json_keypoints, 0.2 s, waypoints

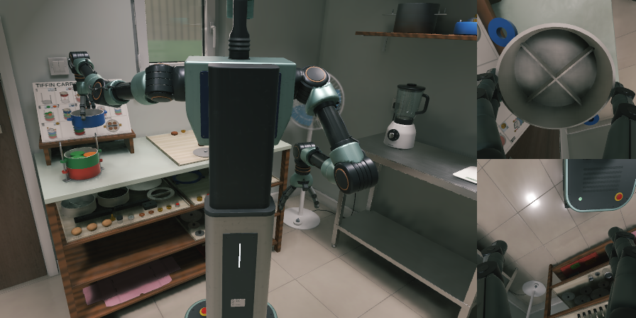R 161 -266 795, 0 0 -100, 0 100 0, 126, tips 0 -75 146, 12 74 147, -12 74 147. L 527 650 1074, 0 0 -100, -99 -10 0, 126, tips 0 77 144, 12 -76 145, -12 -76 145. Base. Camera -975 83 1465, 92 -8 -38, -7 -100 3
{"right": {"points": [160.9, -265.8, 914.8, 160.7, -339.0, 794.9, 160.7, -192.9, 794.6], "thumb": [0.0, -74.9, 145.6], "index": [11.5, 73.7, 146.7], "middle": [-11.5, 73.7, 146.7]}, "left": {"points": [527.0, 649.6, 1194.1, 454.4, 642.3, 1074.1, 599.7, 657.0, 1074.1], "thumb": [0.0, 77.1, 144.1], "index": [11.5, -76.4, 145.0], "middle": [-11.5, -76.5, 144.6]}, "base": [0.0, 0.0, 0.000]}

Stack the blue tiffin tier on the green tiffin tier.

{"right": {"points": [161.7, -266.8, 914.3, 161.4, -339.9, 794.3, 161.4, -193.8, 794.3], "index": [11.5, 73.6, 146.8], "middle": [-11.5, 73.6, 146.8]}, "left": {"points": [528.3, 647.9, 1194.9, 457.8, 641.0, 1074.9, 598.6, 655.3, 1074.9], "thumb": [0.0, 62.6, 149.5], "index": [11.5, -63.7, 149.6], "middle": [-11.5, -67.3, 147.8]}}
